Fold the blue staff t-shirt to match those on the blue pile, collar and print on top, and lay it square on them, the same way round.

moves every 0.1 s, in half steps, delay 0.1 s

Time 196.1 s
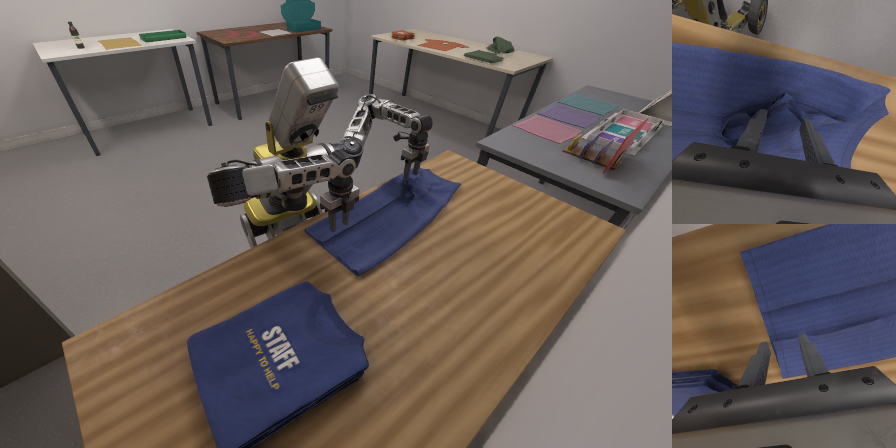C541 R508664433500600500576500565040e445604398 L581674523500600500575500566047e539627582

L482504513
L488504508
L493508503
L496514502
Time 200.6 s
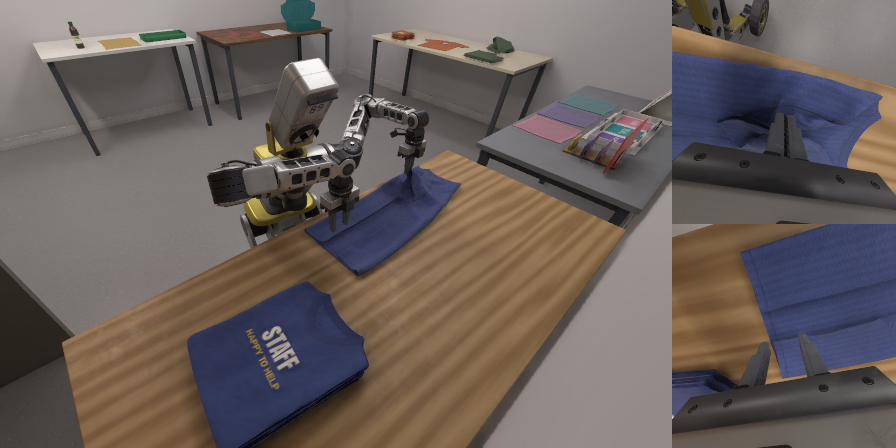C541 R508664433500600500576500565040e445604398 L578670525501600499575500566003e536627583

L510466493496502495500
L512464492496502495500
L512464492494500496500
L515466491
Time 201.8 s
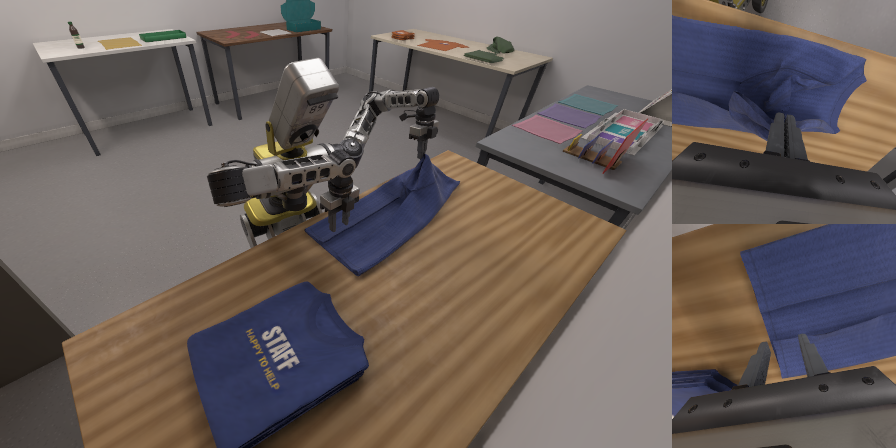C541 R508664433500600500576500565040e445604398 L587650519508599490575500566003e543623579

hold
hold
hold
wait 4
L511486490
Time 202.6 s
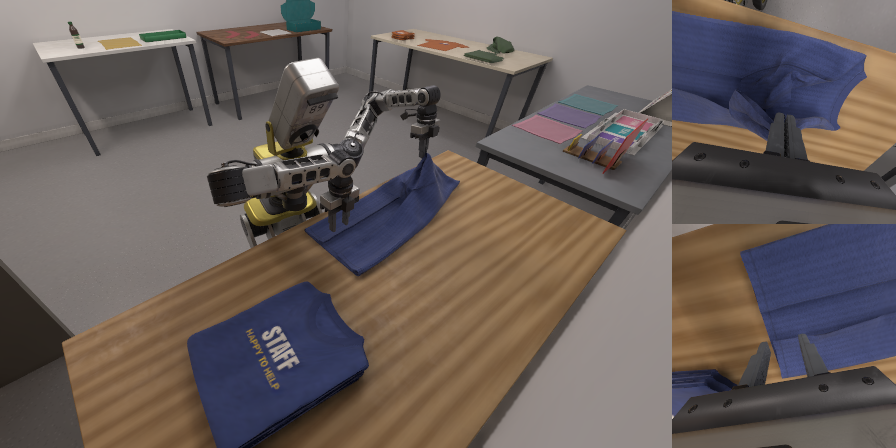C541 R508664433500600500576500565040e445604398 L588649518509599490575500566003e544623578

L522472481e526476479
L527466474503500501500e528458469
L528466471e527458468
L532466469501502502500e525456464
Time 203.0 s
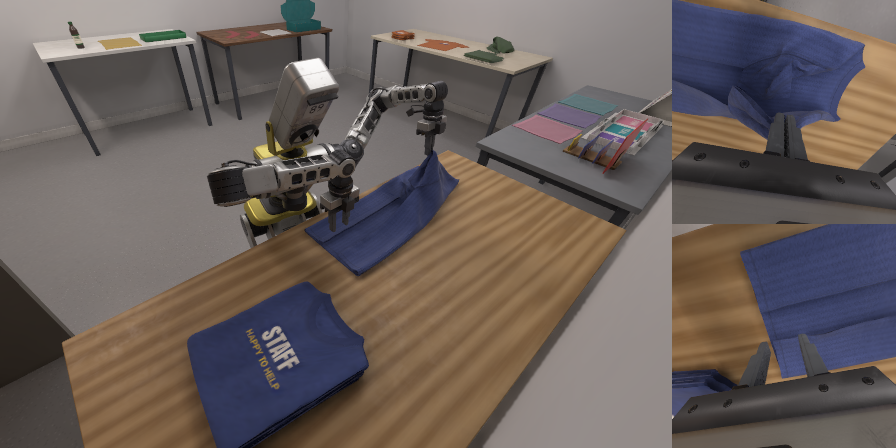C541 R508664433500600500576500565040e445604398 L592643514508599491575500566003e548618575

L536468468501502502500e521452461
L537470465503500501500e524458458
L538472462e531468457
L539480462
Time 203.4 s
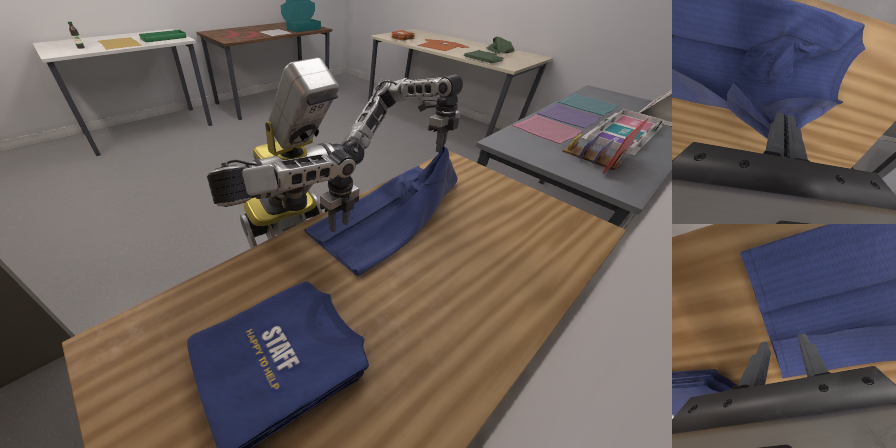C541 R508664433500600500576500565040e445604398 L600637507507599492576500565003e554608566

L541484461502500499500
L544492457503500501500
L545498455
L546504452
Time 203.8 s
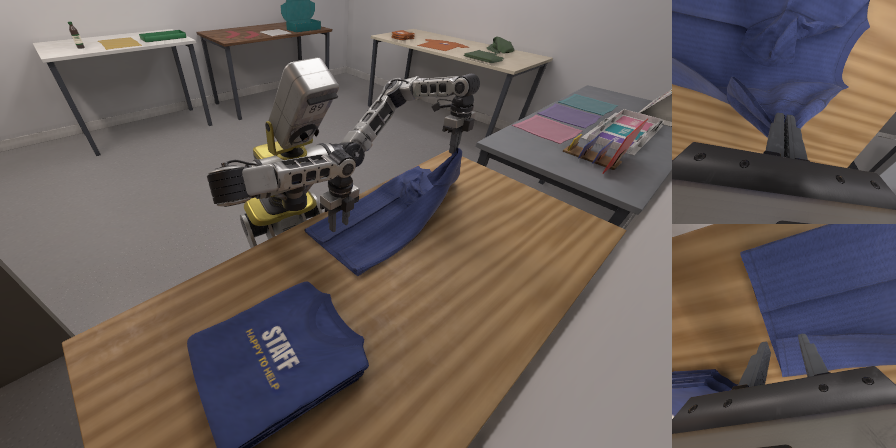C541 R508664433500600500576500565040e445604398 L609634498506600494576500566003e561603556

L548508451
L550512447
L550514447e524486438
L550516447
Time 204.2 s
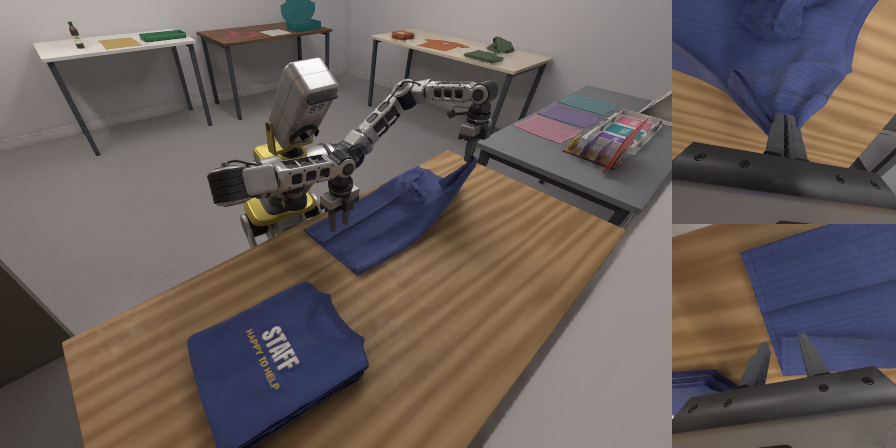C541 R508664433500600500576500565040e445604398 L619636488505600494575500566003e568601544

L549516448
L548520451
L544520453
L541522456
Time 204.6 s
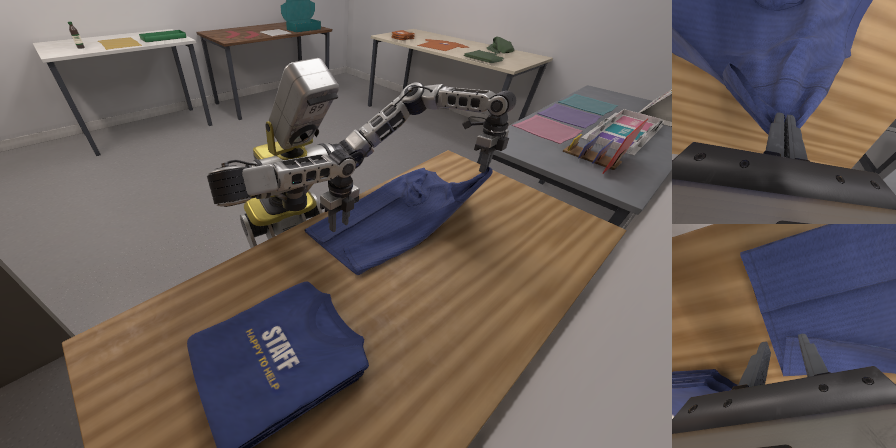C541 R508664433500600500576500565040e445604398 L629640477505600494575500566003e573599530

L539526460
L535530461500500500500
L533534462
L531538463502502499500
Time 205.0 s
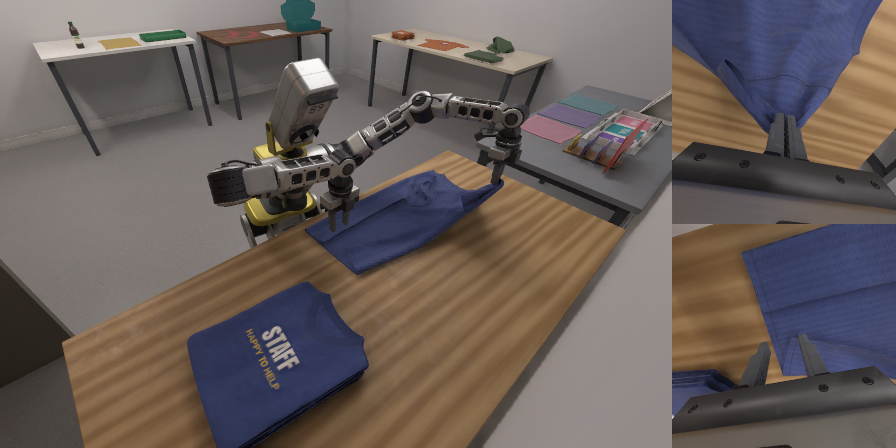C541 R508664433500600500576500565040e445604398 L637646469505600494575500566003e578602518

L531542468
L529544468501500502500
L526544470
L523544474
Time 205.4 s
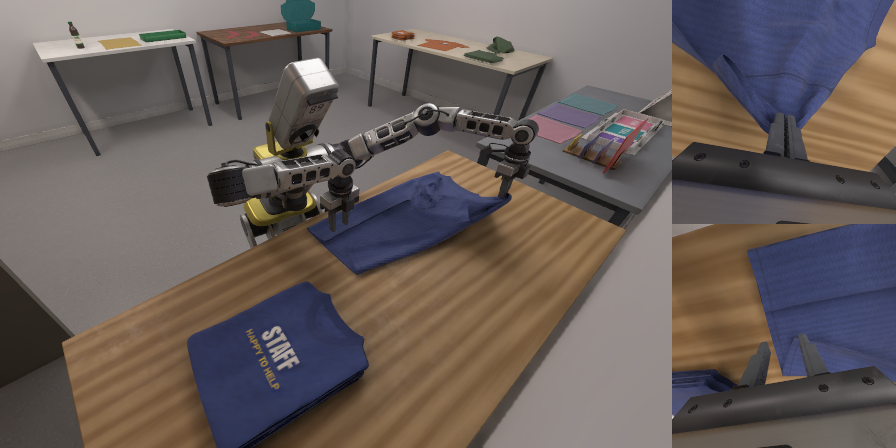C541 R508664433500600500576500565040e445604398 L644655462504600495576500565003e582608506

L522544476
L520542477502500499500
L517538479
L510522489
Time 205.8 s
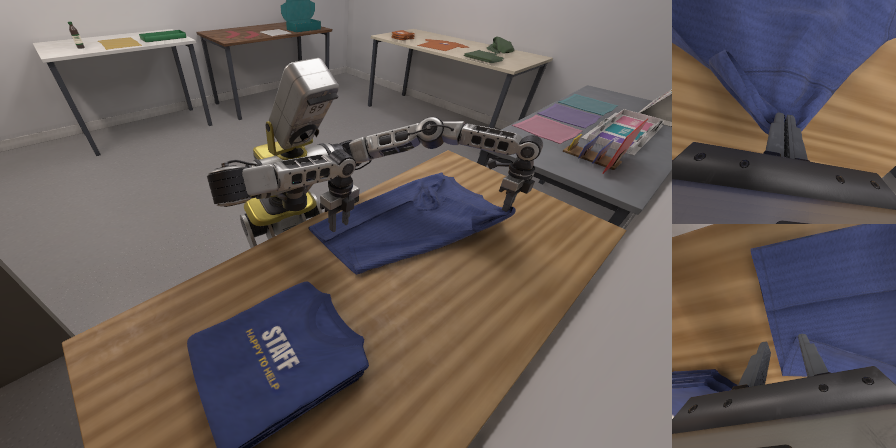C541 R508664433500600500576500565040e445604398 L648664457504600496576500565003e584615497

L505508496
hold
hold
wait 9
L498498501
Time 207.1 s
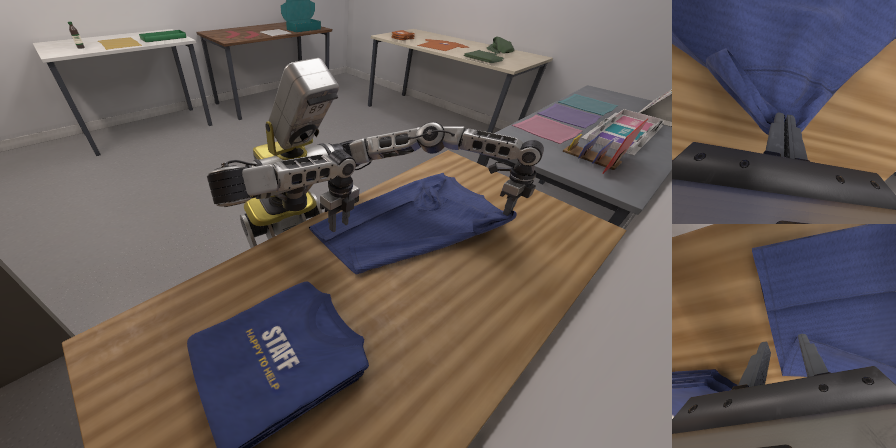C541 R508664433500600500576500565040e445604398 L649666456504600496576500565003e585618494

L494490507
L491482513497500499500
L486476518
L485474520
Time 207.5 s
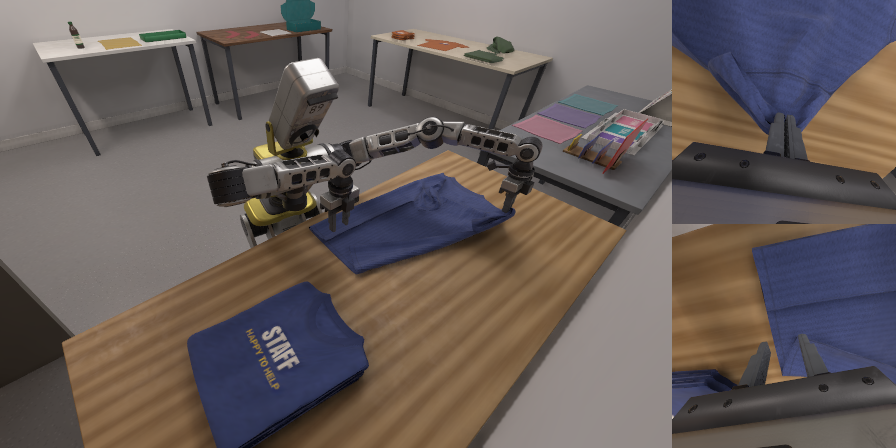C541 R508664433500600500576500565040e445604398 L647664458504600495576500566003e584616498

L483476521497500499500e498480547
L482478524
L481478526497500499500
L480480527
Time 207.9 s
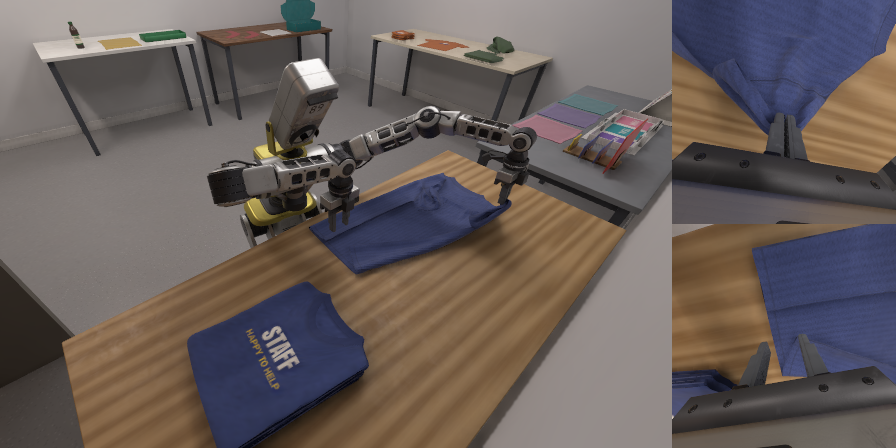C541 R508664433500600500576500565040e445604398 L644659462505600493576500566003e583611508

L479488530499500498500
L476494529497500499500
L475496532496500497500
L474498534
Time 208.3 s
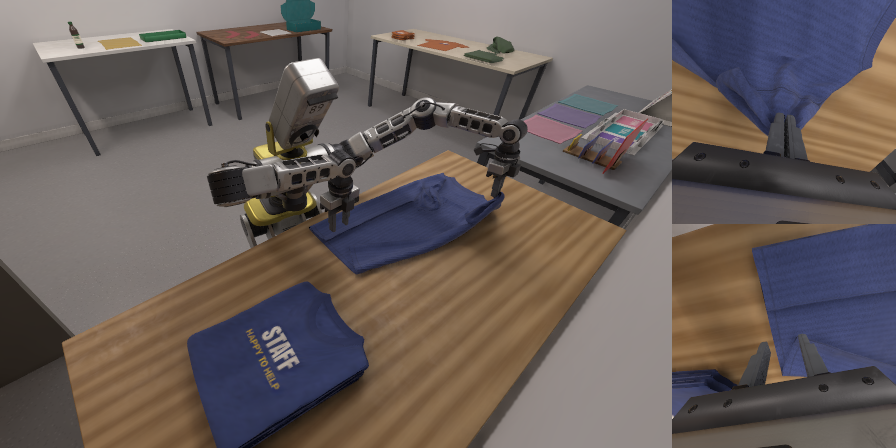C541 R508664433500600500576500565040e445604398 L639656468507599492575500566003e582608519

L474500534497500499500
L472502535497500499500
L472500535496500497500
L471500538496500497500
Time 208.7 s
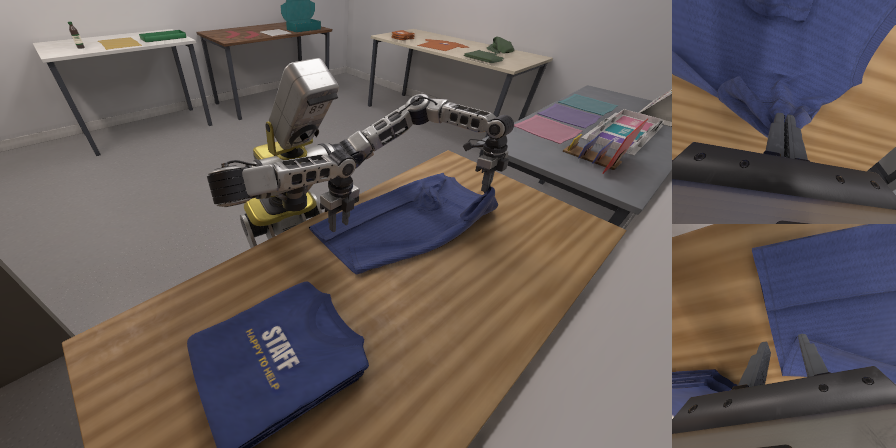C541 R508664433500600500576500565040e445604398 L633656476509599489575500566003e580609532

L471500538496500497500
L472500535
L472502535499500498500
L472504535e487526544
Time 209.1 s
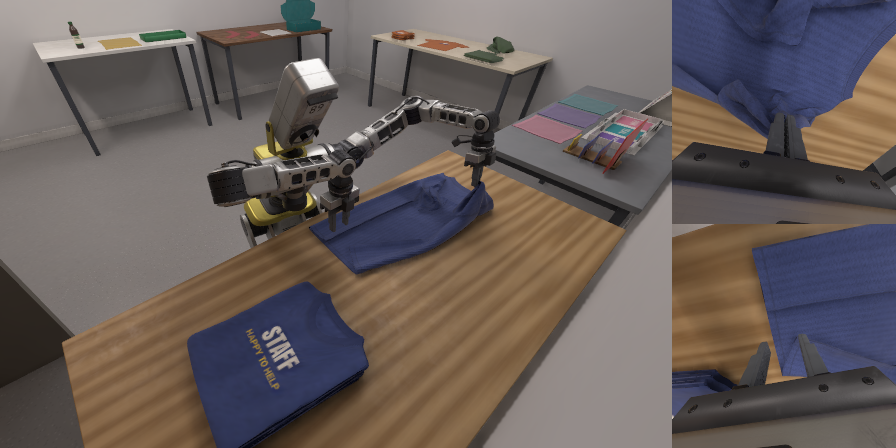C541 R508664433500600500576500565040e445604398 L627656483511599487575500566003e578615545

L474506534497500499500e486522540
L474508534e483518539
L476510533
L475512532
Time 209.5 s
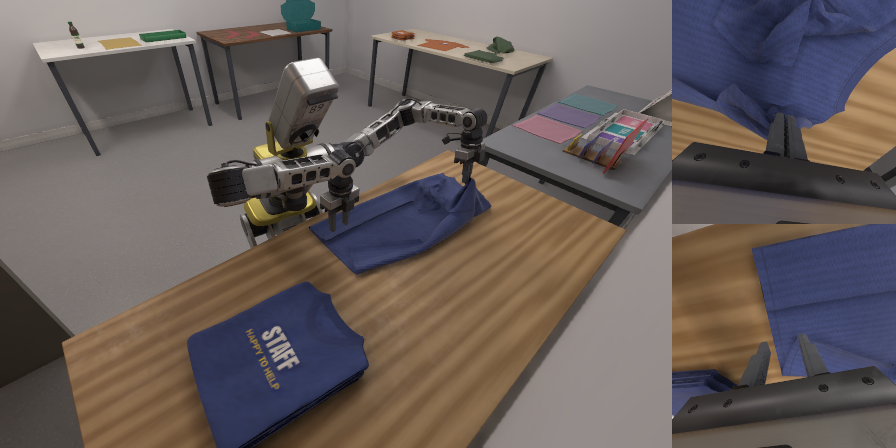C541 R508664433500600500576500565040e445604398 L622658490512598486575500566003e574620554

L477514531500500500500
L477516531
L478518528497500499500
L479518525
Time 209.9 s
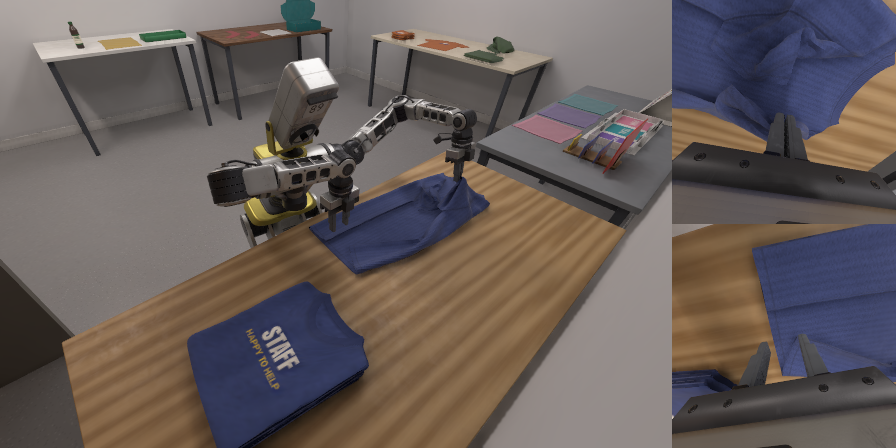C541 R508664433500600500576500565040e445604398 L617661497512598486575500566003e568620561

L481516525
L482516524
L484516523
L485514520499500498500
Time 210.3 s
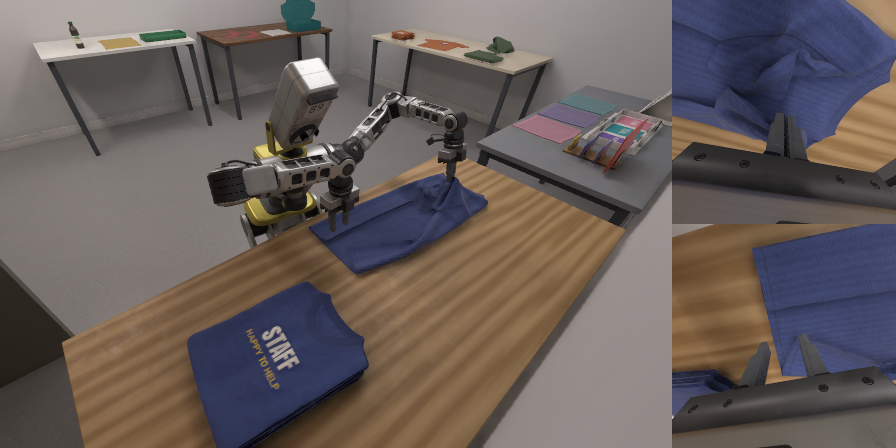C541 R508664433500600500576500565040e445604398 L613665502513598485575501566003e562619566

L490508511
hold
hold
hold
hold
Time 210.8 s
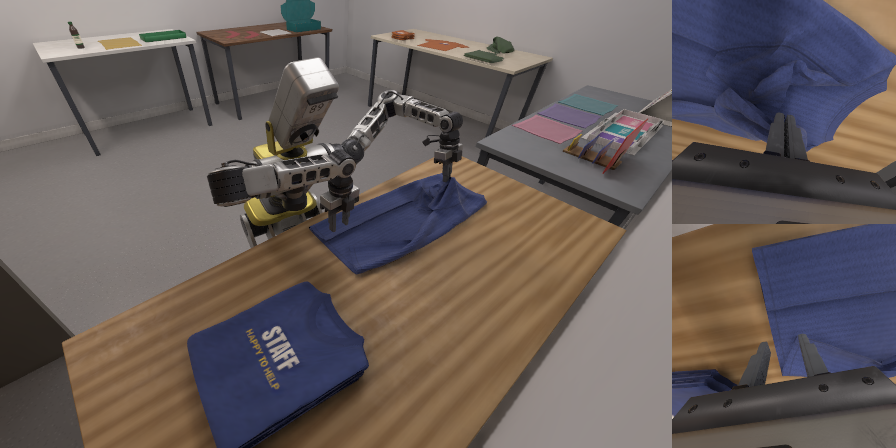C541 R508664433500600500576500565040e445604398 L611666504514598484575500566003e558618569

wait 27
L496504506497500499500
L494510510496500497500
L491512513493500494500
L493514512493500494500
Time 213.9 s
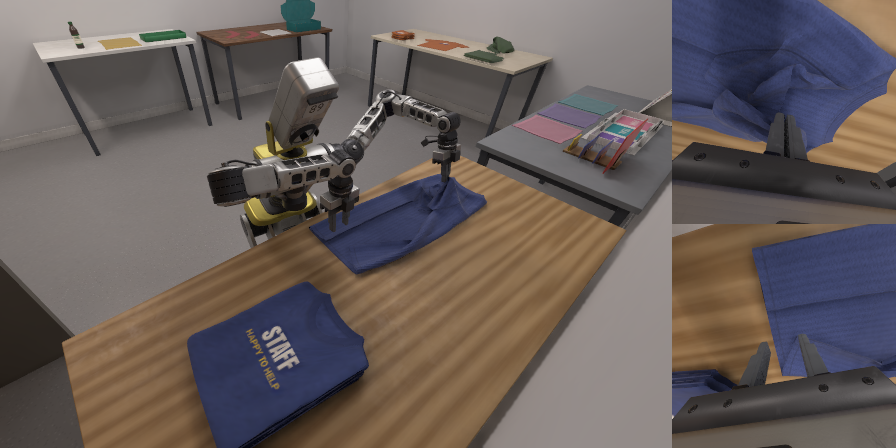C541 R508664433500600500576500565040e445604398 L610667505515597482575500566003e556618570

L493514512493500494500
L492514511493502494500
L492514511492500493500
L492516511492500493500
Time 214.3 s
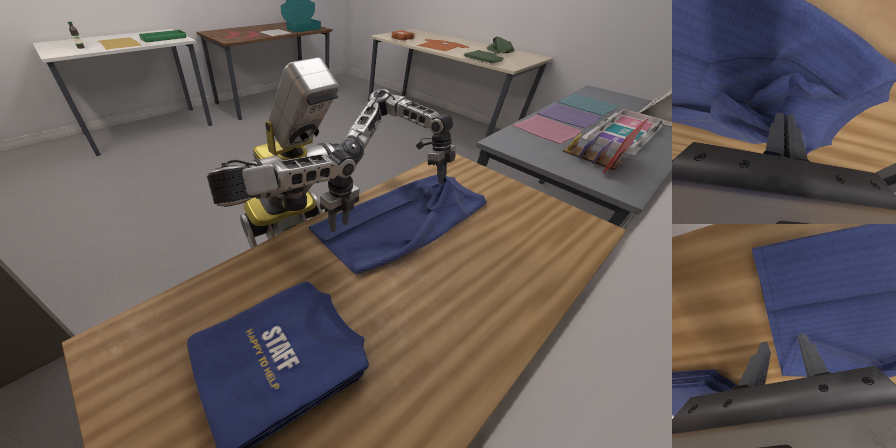C541 R508664433500600500576500565040e445604398 L608670508519595477576500565003e551619574

L493516508492500493500
L494514507492500493500
L494514507492500493500
L494514507492500493500
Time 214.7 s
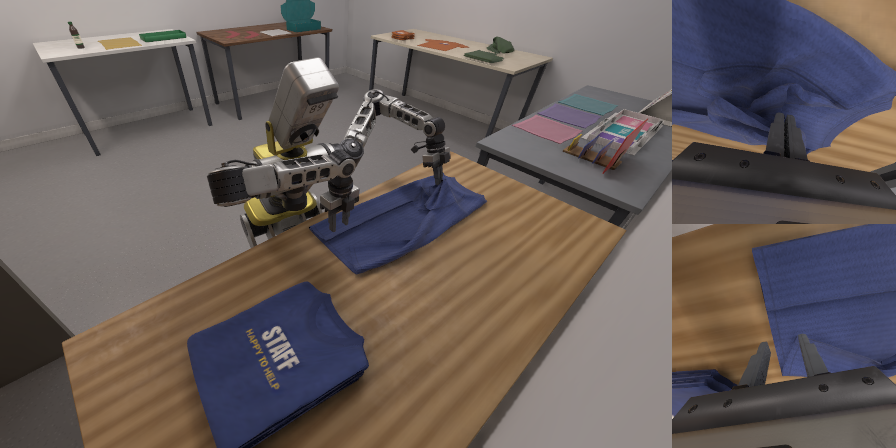C541 R508664433500600500576500565040e445604398 L607674509525593472576500566003e545621578

L496512506493500494500
L497512504493500494500
L499510503493500494500
L498508501494500496500
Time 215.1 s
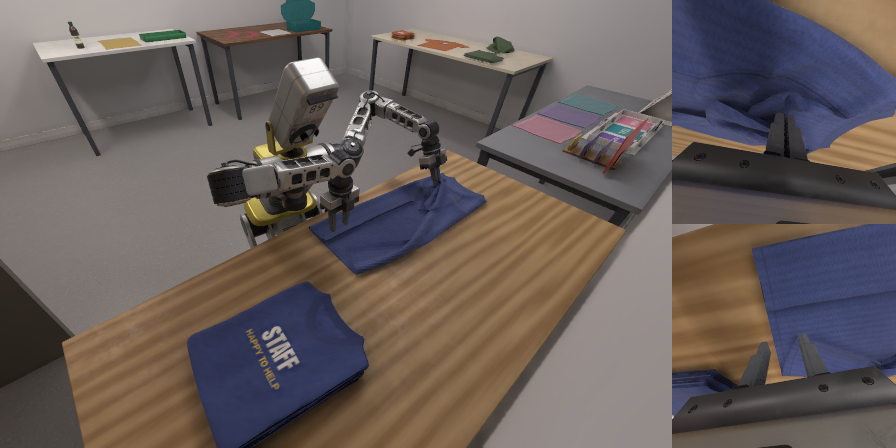C541 R508664433500600500576500565040e445604398 L606677511529590467575500566003e540623580

hold
L500502500499500498500
hold
hold
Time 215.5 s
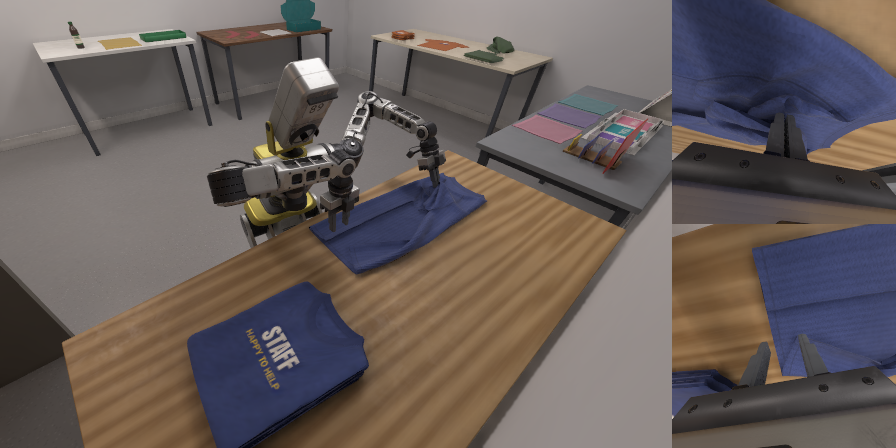C541 R508664433500600500576500565040e445604398 L606677511530588465576500565003e538624581

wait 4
R512504497500500500495 L500502500504500503500
R523508493500500500489 L500504500506500504500
R529512491 L502504499507500506500
R529512491500500500493 L500504500508500507500
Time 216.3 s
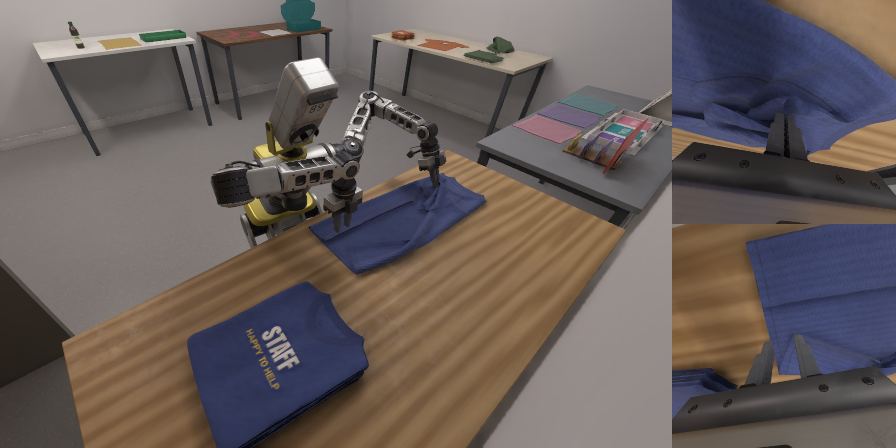C541 R511665432500600500576500565029e447605398 L606678511529590467575500566003e539623580

R529514491 L500504500509500509500
R530518493500498500493 L500504500509500509500
R530520493 L500506500509500509500
R528520493502500499494 L499506498511500508500
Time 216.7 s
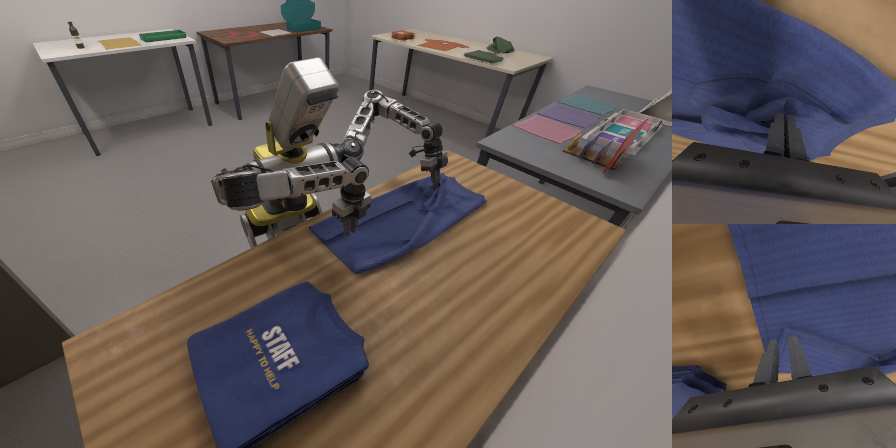C541 R518668430500600500575500566015e452607399 L606679511523593473575501566003e544621578

R523522493 L502506499511500508500
R521524492499500498491 L500504500511502508500
R517526494 L500504500511500508500
R512526497 L500504500510500506500
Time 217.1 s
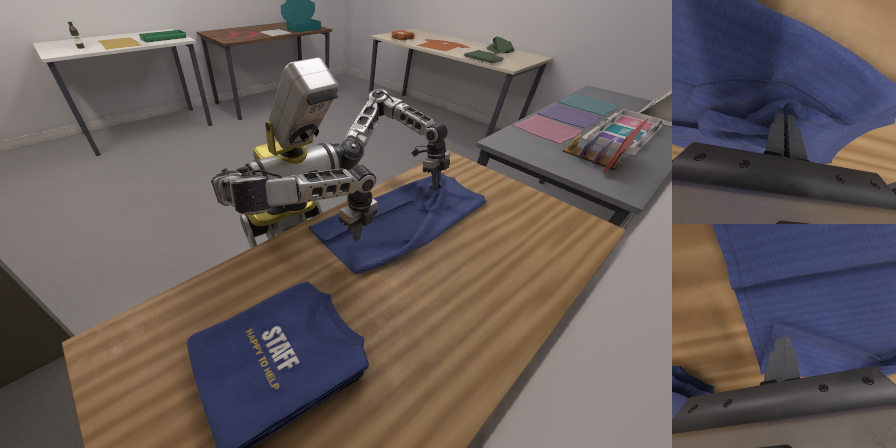C541 R523673429500600500575500566000e457610399 L606680510517597480576500565003e548620576

R508526498 L500506500508500507500
R506526499 L500506500509500509500
R506528499 L502504499511500508500
R504528498e507508501 L500504500510500506500
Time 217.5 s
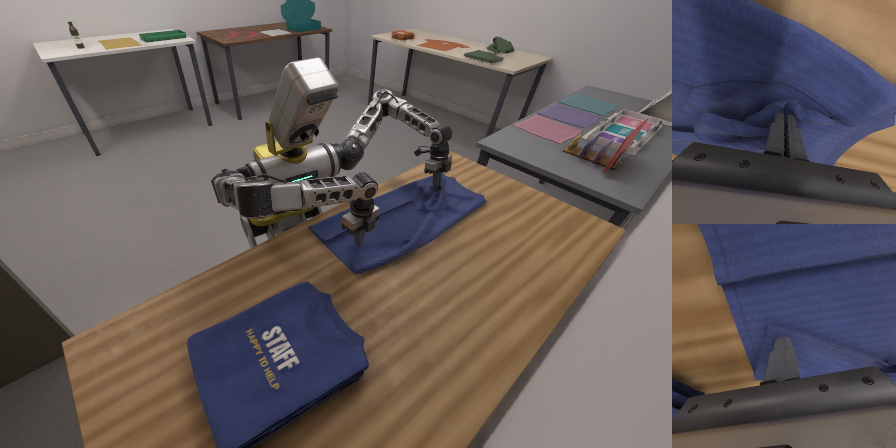C541 R524679428500600500575500566000e459613399 L606681510511599487575500566003e553619573

R502526499e505506502 L500502500507500506500
R500522500 L500502500505500506500
R501514502
hold
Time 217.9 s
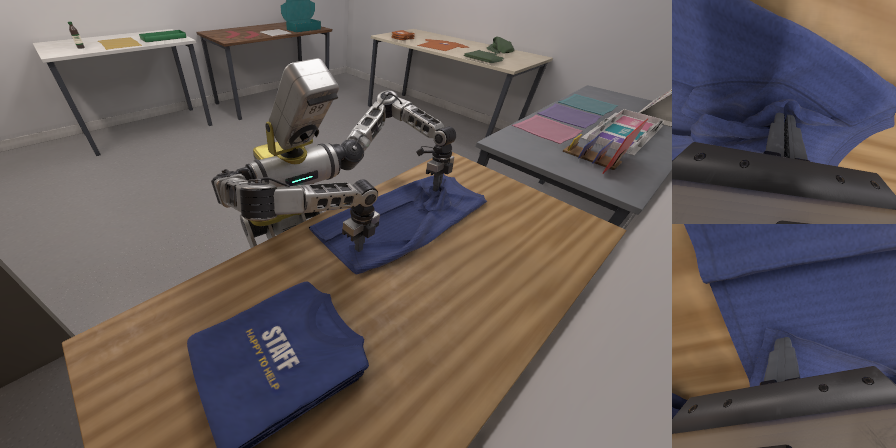C541 R525684428500600500575500566000e460615399 L606681510507599492575500566003e556619571

hold
L500502500
R499504498 L502506499
R500506500 L502510499
